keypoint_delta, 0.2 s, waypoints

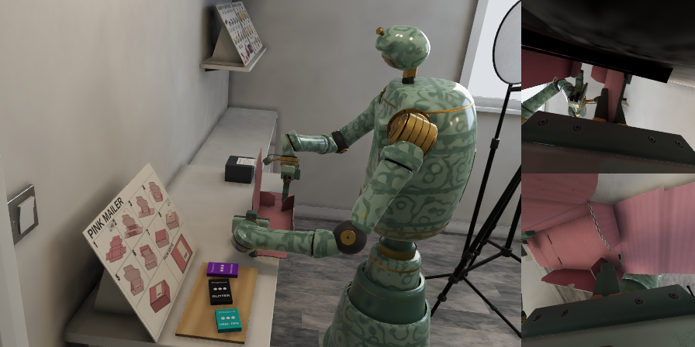R 137 704 1521, -6 91 -42, 8 42 90, 0. L 27 701 1357, 10 20 97, -99 1 10, 3. Base. Camera 1551, 3 37 93, 100 -7 0

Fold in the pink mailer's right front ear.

R509495476506503505507505514 L501503500504500500495500501 B500500500
